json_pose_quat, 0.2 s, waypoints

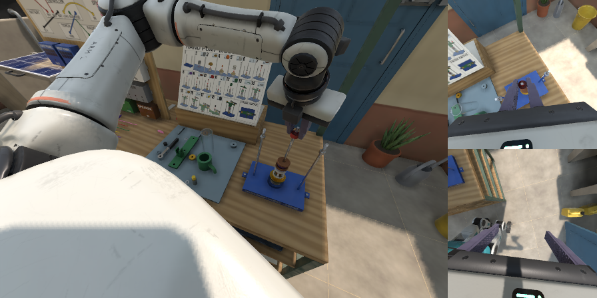R 337 -381 367, 0 0 -100, 0 -100 0, 128. L 511 154 273, 50 3 -87, 4 -100 0, 22. Base. Head 45 46. Camera 127 57 550, 50 49 -71, 70 -71 0
{"right": {"position": [0.337, -0.381, 0.367], "rotation": [0.001, -1.000, 0.000, 0.000], "gripper": 0.128}, "left": {"position": [0.511, 0.154, 0.273], "rotation": [0.008, -0.966, -0.020, -0.259], "gripper": 0.022}, "base": [0.000, 0.000, 0.000], "head": [0.780, 0.794]}

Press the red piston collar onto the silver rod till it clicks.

{"right": {"position": [0.337, -0.381, 0.368]}, "left": {"position": [0.510, 0.154, 0.229], "rotation": [0.007, -0.966, -0.020, -0.259], "gripper": 0.000}}
